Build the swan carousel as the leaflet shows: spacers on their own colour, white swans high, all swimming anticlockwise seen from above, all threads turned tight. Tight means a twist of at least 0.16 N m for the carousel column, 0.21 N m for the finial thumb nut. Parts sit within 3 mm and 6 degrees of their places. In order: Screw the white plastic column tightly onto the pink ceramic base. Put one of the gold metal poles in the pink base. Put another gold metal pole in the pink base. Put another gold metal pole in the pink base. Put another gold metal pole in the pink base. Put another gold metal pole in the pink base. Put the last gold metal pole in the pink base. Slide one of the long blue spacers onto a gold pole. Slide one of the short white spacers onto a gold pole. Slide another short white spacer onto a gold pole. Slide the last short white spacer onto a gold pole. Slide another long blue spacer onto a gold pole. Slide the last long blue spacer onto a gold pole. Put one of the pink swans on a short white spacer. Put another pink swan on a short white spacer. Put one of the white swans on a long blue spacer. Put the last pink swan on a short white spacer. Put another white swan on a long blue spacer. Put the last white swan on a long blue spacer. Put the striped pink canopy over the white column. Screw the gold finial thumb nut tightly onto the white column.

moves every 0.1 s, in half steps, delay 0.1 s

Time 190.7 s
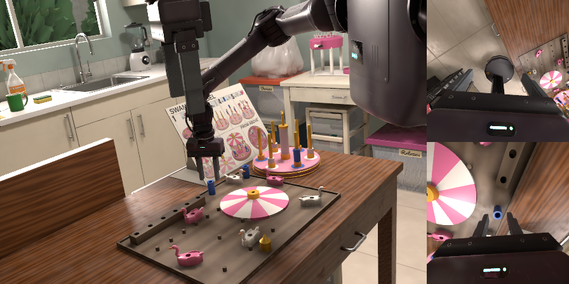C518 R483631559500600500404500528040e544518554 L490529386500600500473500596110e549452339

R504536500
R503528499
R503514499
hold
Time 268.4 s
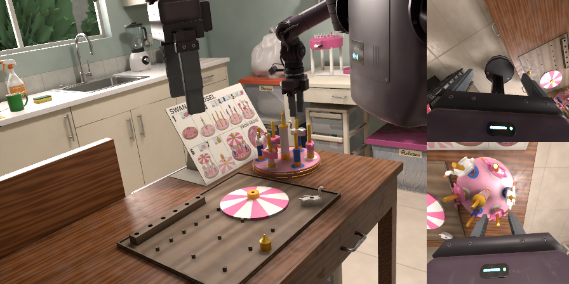C518 R563599606500600501558499581046e609501555 L490529386500600500473500596110e549453339

R447500408498476499500e498486499
R444504411500476500500
R441510414499476502500
R440514416497478501500
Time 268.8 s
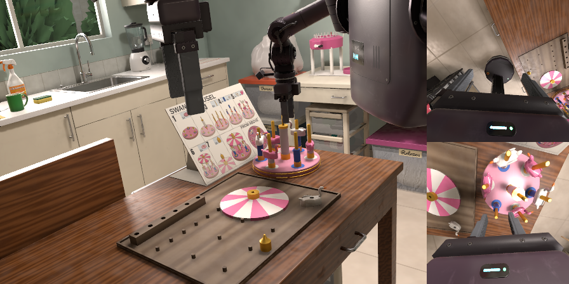C518 R551598586501600501542499591046e611498554 L489529386500600500473500596110e549453339

R440518416498478499500
R440522416500476500500
R438524415500476500500
R438526415499476502500e439526520
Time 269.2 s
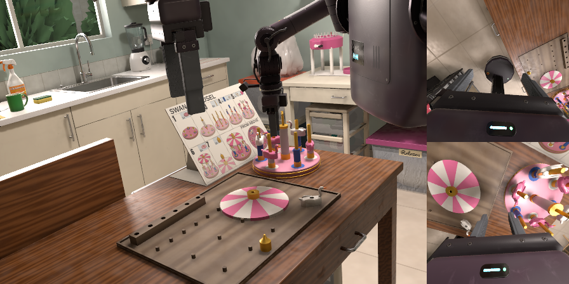C518 R537603567500600500525500597046e602500558 L490529386500600500474500596110e549453339

R439528413499476502500
R441528414500478500500
R442530415500478500500
R442532415500476500500
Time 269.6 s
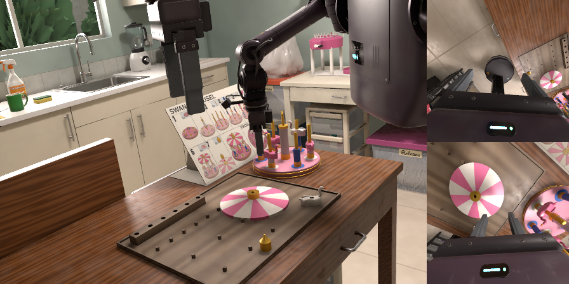C518 R523609548500600500507500600046e586506562 L490529386500600500474500596110e549453339

R443532413500476500500
R443530413499476502500
R443528413499478502500
R446528412500478500500
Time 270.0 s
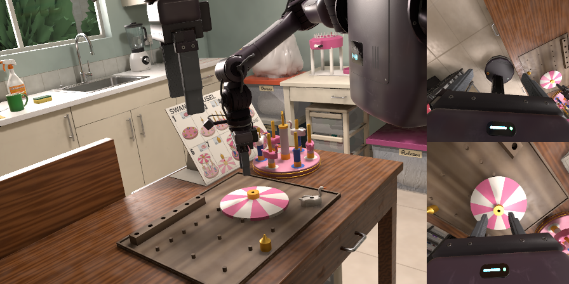C518 R509617530500600500488500599046e565512562 L489529386500600500474500596110e549453339

R446526412500476500500
R449524415499478502500
R458522426499482502500e426522460
R468520441500484500500e436518460
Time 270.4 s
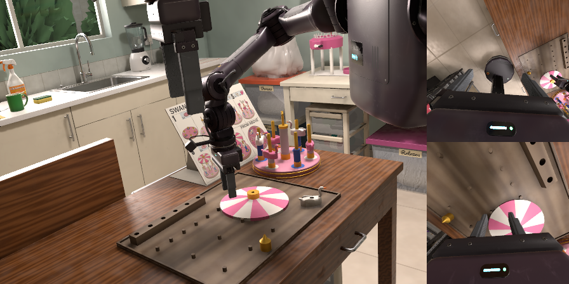C518 R496623511500600500471500596046e545520555 L489529386500600500473500596110e549453339

R480514465500490500500e460512472
R492510484
R499504493499498502500
hold
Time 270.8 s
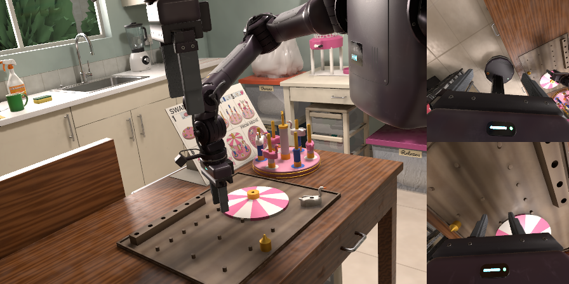C518 R491627502501600500464500593046e536522549 L490529386500600500473500596110e549453339

hold
hold
hold
hold
R502498501
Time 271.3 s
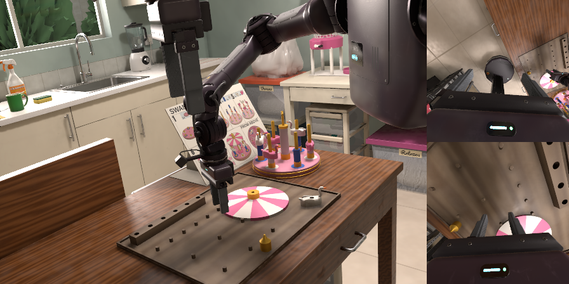C518 R491627502500600500463500593046e536522549 L490529386500600500473500596110e549453339

hold
R500500500
hold
hold
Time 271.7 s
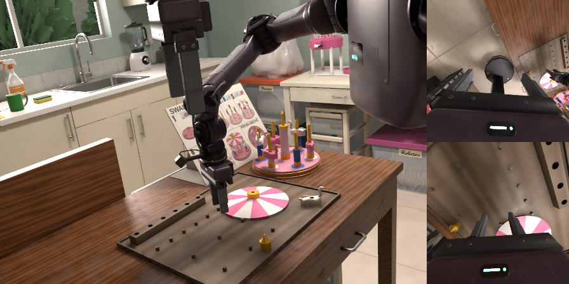C518 R491628502500600500463500593046e536522549 L490529386500600500473500596110e549453339

hold
B496500497
B486501487
B471503474
R511494500 B457504463
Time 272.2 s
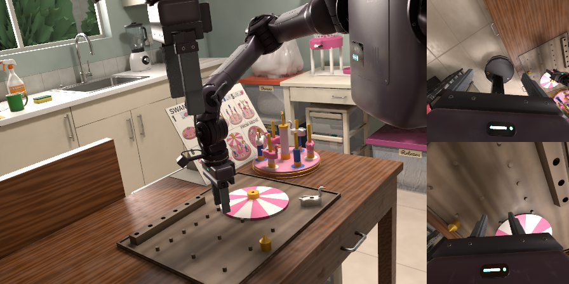C518 R493628503501600500465500594046e540522550 L490529388501600500475500597110e550453340

B448505456
B445505452
B446505452
B452505458
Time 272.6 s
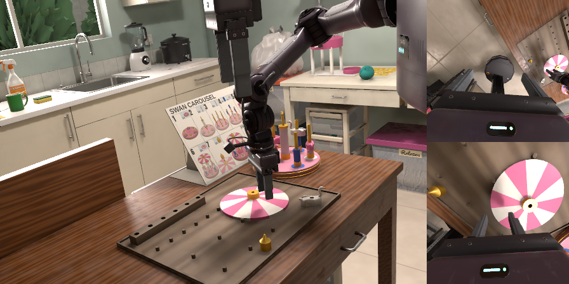C518 R528627515500600500477500597046e578522555 L510528401500600500488500599110e561453345

B462504467
B476503478
hold
hold
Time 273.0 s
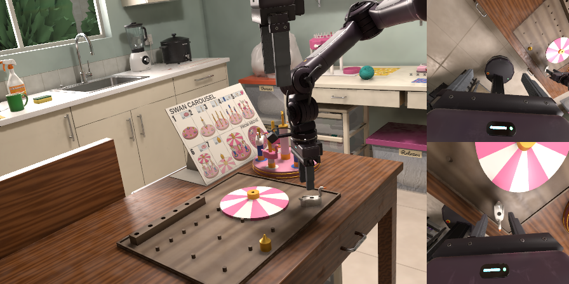C518 R554627521500600500488500599046e608523555 L524529410500600500499500600110e568453349

hold
hold
hold
hold
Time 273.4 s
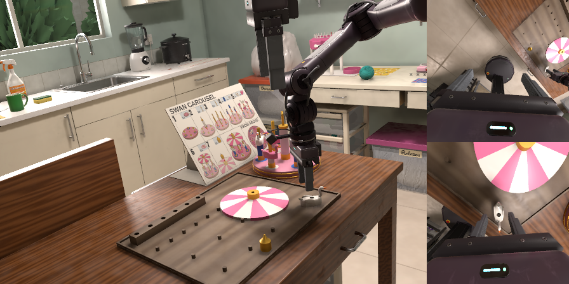C518 R552628521500600500488500599046e608522555 L521530410501600499499501600110e568453349

hold
hold
hold
hold
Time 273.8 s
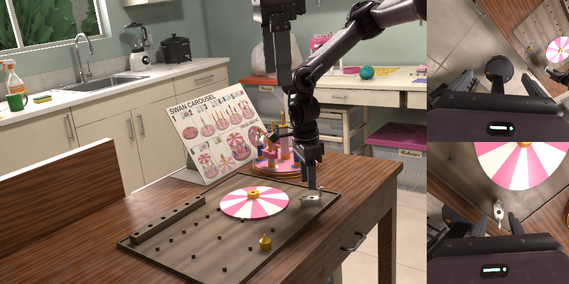C518 R553627521500600500488500599046e608522555 L523529410500600500499500600110e568453349

R506500500500502500500
R513504501
R513516501500504500500
R511528500
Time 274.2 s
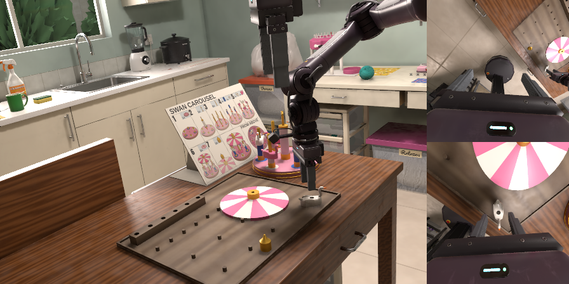C518 R554628522500600500489500599046e609522556 L523529410500600500499500600110e568453349

R504536500
R501538498
R502534496
R503528499
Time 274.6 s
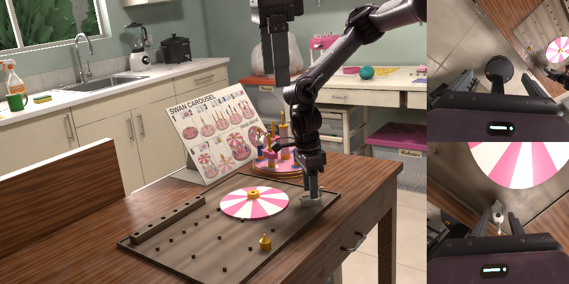C518 R555636522500600500490500600046e608526554 L523529410500600500499500600110e568453349

R503518499
R503508499
hold
hold
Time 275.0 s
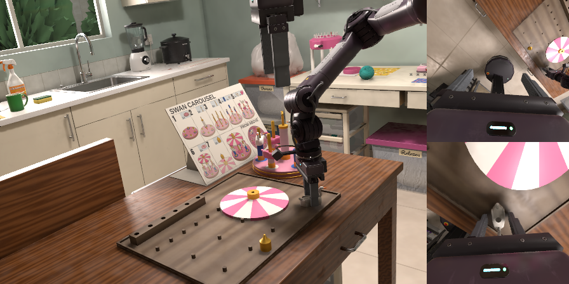C518 R555641522500600500490500600046e607528553 L523529410500600500499500600110e568453349

hold
R501498498502500501460
R501498498502500501460
R503498499500500500460
R503498499
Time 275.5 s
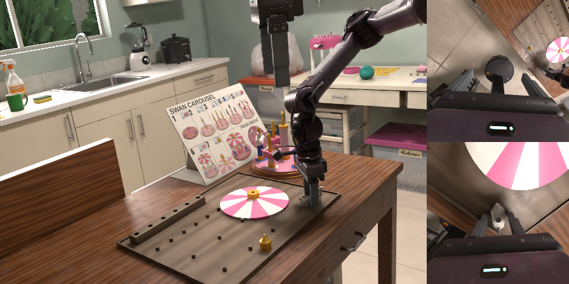C518 R555641522500600500490500600046e607528553 L523529410500600500499500600110e568453349

hold
R501498498500500500464
hold
hold
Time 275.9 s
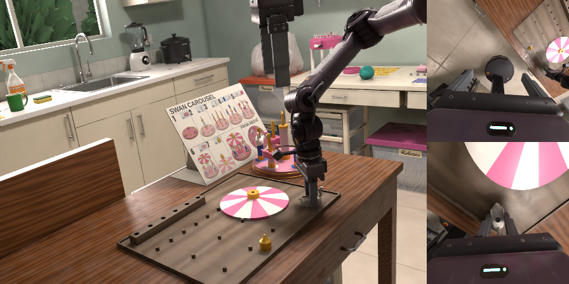C518 R555641522500600500490500600027e607528553 L523529410500600500499500600110e568453349

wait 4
R503486499
R503468499
R502446505
R502430516
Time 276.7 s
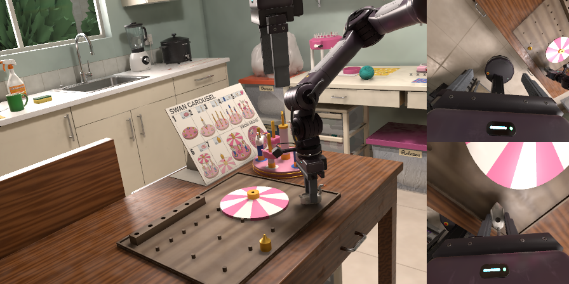C518 R555637522500600500490500600027e608527554 L523529410500600500499500600110e568453349

R503426540500496500500
R503432564500492500500
R504440584500490500500e533462514
R503446595501490498500e530466511
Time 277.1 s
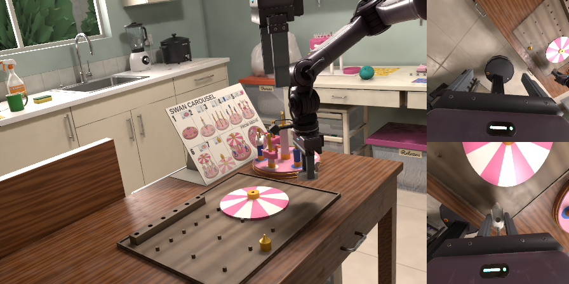C518 R555622531500600500487500599027e616520558 L523529410500600500499500600110e568453349

R503448595500490500500e534480508
R505452596500490500500
R505454596503490499500
R504456593503490499500
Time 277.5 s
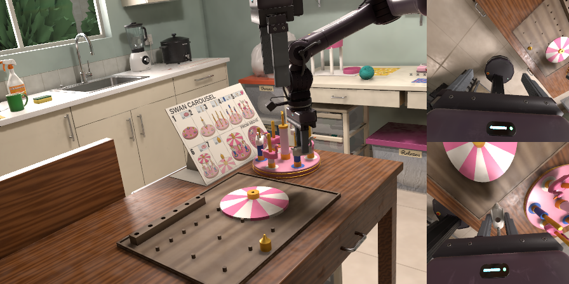C518 R556611553500600499479501598027e624514560 L523529410500600500499500600110e568453349

R502462592502490501500
R505468591500490500500
R504474578500492500500
R503480560502494501500
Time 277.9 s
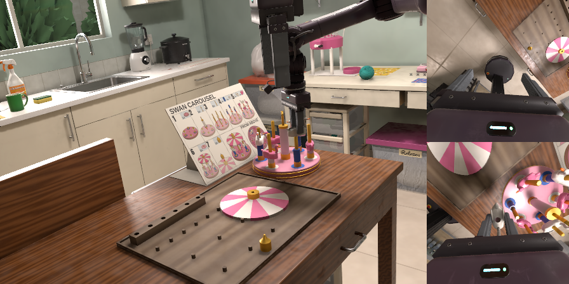C518 R557603574500600499471501596027e626512560 L523529410500600500499500600110e568453349

R502486536502496501500
R503492514
R501502503
R503510499
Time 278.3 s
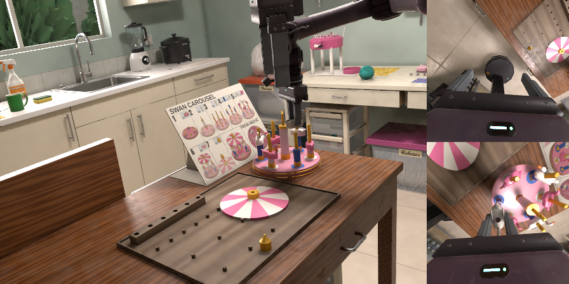C518 R557600584500600500468500595027e624512560 L523529410500600500499500600110e568453349

hold
hold
R502498496
hold
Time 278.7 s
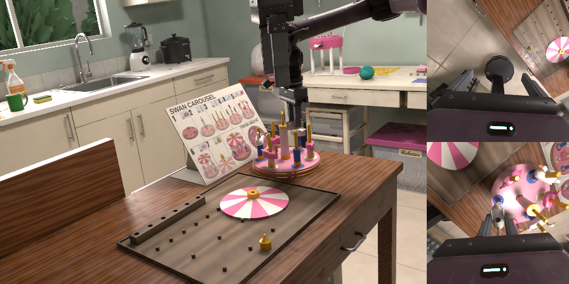C518 R557602584500600500468500595027e624512560 L523529410500600500499500600110e568453349

hold
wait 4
R503504497
R503512497500498500500
R502518496
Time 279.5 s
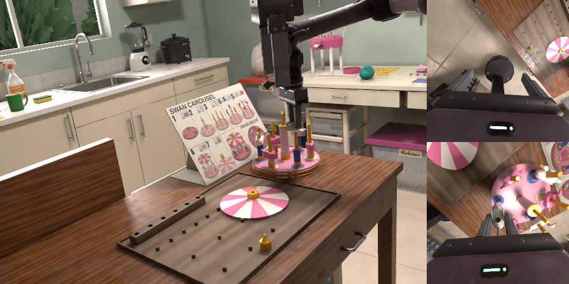C518 R557603584500600500468500595027e624512560 L523529410500600500499500600110e568453349

R501518498
R501520498
R503524497
R503532497502500501500
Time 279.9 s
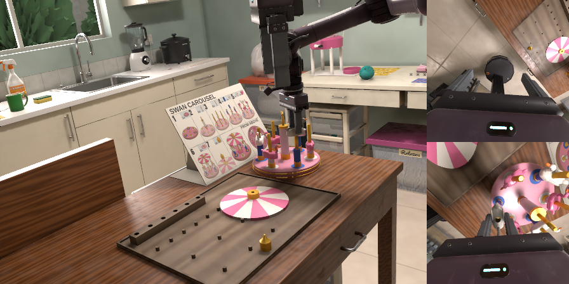C518 R557608584500600500467500595027e623513560 L523529410500600500499500600110e568453349

R503542497e482508497
R501542498
R499534497
R502524496
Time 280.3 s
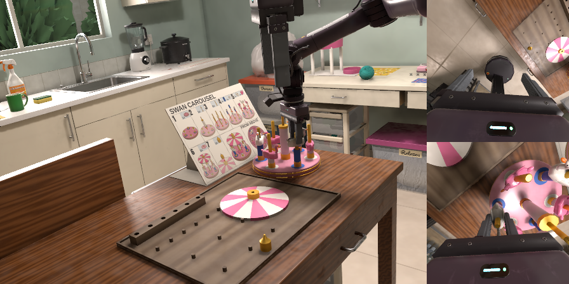C518 R557617584500600500467500595027e620515560 L523529410500600500499500600110e568453349

R502512496
R503502499
hold
hold
